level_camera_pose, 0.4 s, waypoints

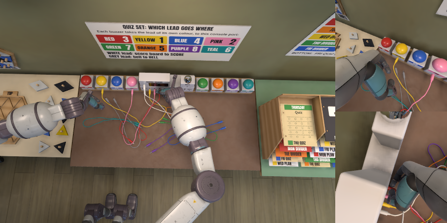R -43 1182 378, -73 59 33, 61 79 -5, 1, tips 23 42 134, 27 71 137, 9 56 79. L -370 1113 291, 51 86 -3, 66 -41 -62, 11, tips 24 -36 133, 26 -80 136, 8 -55 92. Base. Camera 1236, 1 98 22, 100 -1 0
R489796345427559533561579495001t500500500i500500500m500500500 L407778323551586497566459438011t500500500i500500500m500500500 B500500500

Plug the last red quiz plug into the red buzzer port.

R490788335427560533562578496012t501493500i499510499m500499511 Li500501500
